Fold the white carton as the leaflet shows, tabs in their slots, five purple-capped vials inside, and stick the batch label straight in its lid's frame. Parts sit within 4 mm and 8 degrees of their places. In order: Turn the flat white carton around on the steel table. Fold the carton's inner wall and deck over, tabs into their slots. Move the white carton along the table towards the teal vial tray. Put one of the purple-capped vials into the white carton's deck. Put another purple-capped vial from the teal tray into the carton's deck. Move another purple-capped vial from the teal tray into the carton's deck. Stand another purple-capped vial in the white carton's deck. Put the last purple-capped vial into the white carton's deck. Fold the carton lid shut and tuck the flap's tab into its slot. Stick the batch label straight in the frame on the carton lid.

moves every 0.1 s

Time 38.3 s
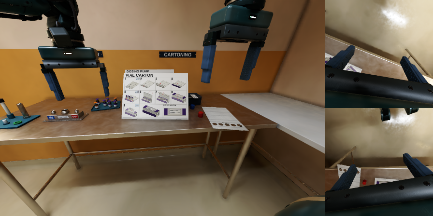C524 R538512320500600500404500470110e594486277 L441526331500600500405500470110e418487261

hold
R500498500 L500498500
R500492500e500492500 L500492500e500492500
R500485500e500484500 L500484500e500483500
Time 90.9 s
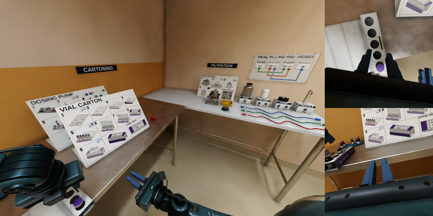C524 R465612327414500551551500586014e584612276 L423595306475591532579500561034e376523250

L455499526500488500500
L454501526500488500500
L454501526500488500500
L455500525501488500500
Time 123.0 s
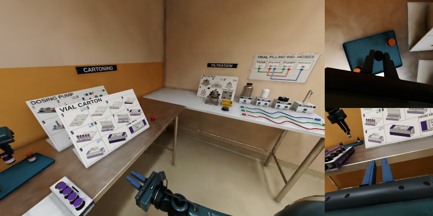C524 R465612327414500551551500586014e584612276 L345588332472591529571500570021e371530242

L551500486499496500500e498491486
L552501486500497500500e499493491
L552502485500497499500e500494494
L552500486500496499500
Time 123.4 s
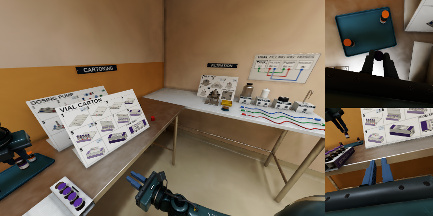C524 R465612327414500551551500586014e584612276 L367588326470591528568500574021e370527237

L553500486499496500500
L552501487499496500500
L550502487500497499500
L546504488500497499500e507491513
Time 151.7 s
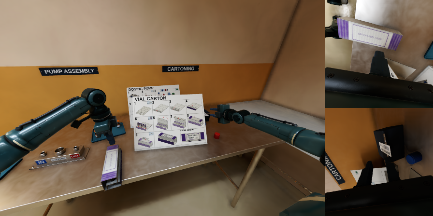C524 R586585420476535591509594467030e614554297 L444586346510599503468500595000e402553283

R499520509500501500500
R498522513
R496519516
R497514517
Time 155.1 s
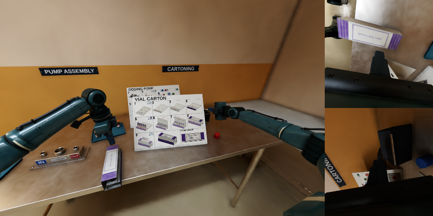C524 R585583426477535591508594466000e610554302 L444586346509599503468500595000e402553283

R506500471
R507500460
R509501451
R509500447500499500500
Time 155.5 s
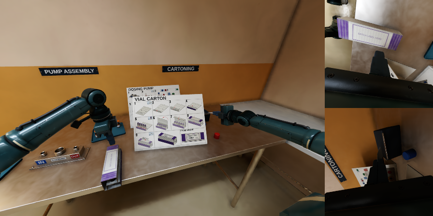C524 R588583410478534591508594467000e620551289 L444586346510599503468500595000e402553283

R508500446
R505498446500498500500
R498493449500496499500
R490487453500494498500
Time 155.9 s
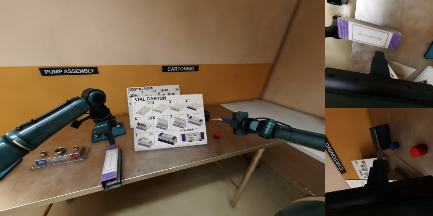C524 R590581387475534591510594467000e627542269 L444586346510599503468500595000e402553283

R477482459499491498500
R466479464499488497500e500473479
R457480471500486496500
R451483476501485496500
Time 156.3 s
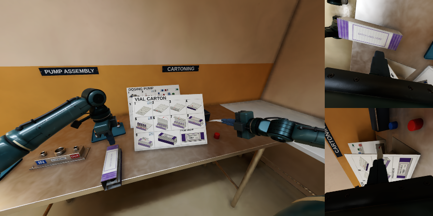C524 R577572372463536585520593469000e628532259 L444586346509600503468500595000e402553283

R447489481501486497500
R445493486502486498500
R444498490502487499500
R442501492502488499500
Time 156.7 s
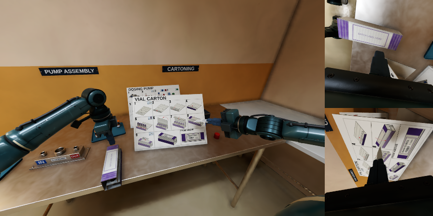C524 R553569365448536577529593476000e627532266 L444586346509600503468500595000e402553283

R443504493503490499500
R444506494503491500500
R444507493503492501500
R444509491503493502500
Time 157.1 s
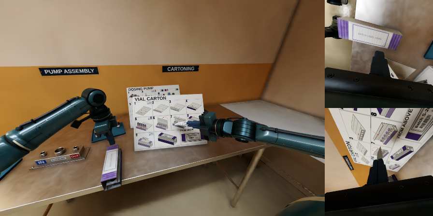C524 R528572363437534570532593484000e624549281 L444586346509600503468500595000e402553283

R445509489503495502500
R447510488502496502500
R447510485502498503500
R448511483502500504500e462547526
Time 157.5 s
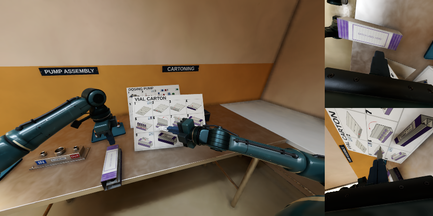C524 R505576358432529568530595489000e612569295 L444586346509600503468500595000e402553283

R449511480501501504500
R451510478500503503500
R453511475500505503500
R454510472499507504500
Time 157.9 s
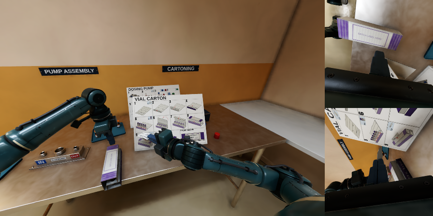C524 R483580348434524571524596489000e591589303 L444586346509600503468500595000e402553283

R457509471498510503500
R458509469497512503500
R460509467495514502500
R463509465494516501500
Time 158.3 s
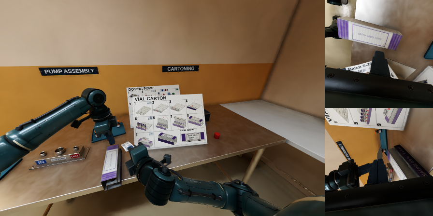C524 R465585335446525580517597481000e560606300 L444586346509600503468500595000e402553283

R467508466494517500500
R473506469494517499500
R481504476495513499500
R487503484496508500500
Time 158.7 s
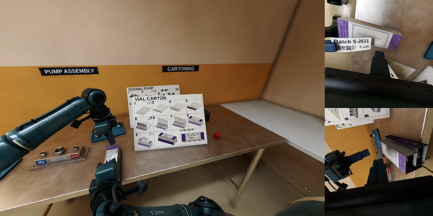C524 R453587322466533588512595470000e532610291 L444586346509600503468500595000e402553283

R494502493498504500500
hold
R500500500
hold
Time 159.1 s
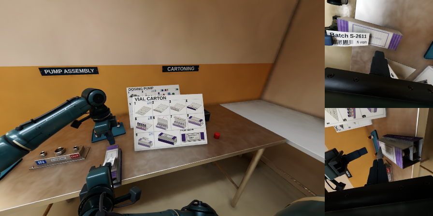C524 R451588320470534589511594468000e528610289 L444586346509600503468500595000e402553283

R499500501
R496502507500501500500
R493504514 L500501500
R490506520500502500500e496494507 L499502500
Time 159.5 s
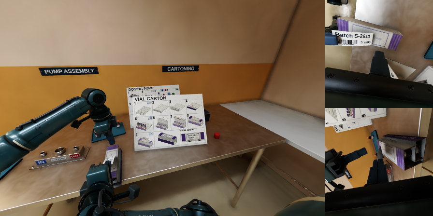C524 R450589323471534589511594468000e528609290 L444586346509599503468500595000e402553283

R488508522500502500500 L499504499
R491510516 L498507499
R496511507 L497509499500501500500
R499509502 L497510499
